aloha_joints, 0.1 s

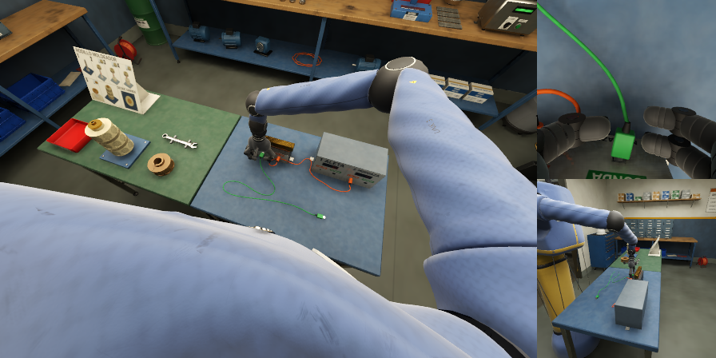R joints 82 -13 -116 82 -65 -5 85, 578 314 36, 0 0 -100, -20 98 0, 32, tips 0 -28 159, 15 27 160, -15 27 160. Torso joints 869. Base. Camera 114 28 864, 40 20 -89, 45 -89 0
[1.423, -0.232, -2.026, 1.433, -1.133, -0.094, 1.482, 0.21, 0.000, -0.028, 0.159, 0.015, 0.027, 0.160, -0.015, 0.027, 0.160, 0.869, 0.000, 0.000, 0.000]

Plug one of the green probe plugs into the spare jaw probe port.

[1.431, -0.230, -2.019, 1.438, -1.140, -0.089, 1.484, 0.21, 0.000, -0.028, 0.159, 0.015, 0.027, 0.160, -0.015, 0.027, 0.160, 0.869, 0.000, 0.000, 0.000]
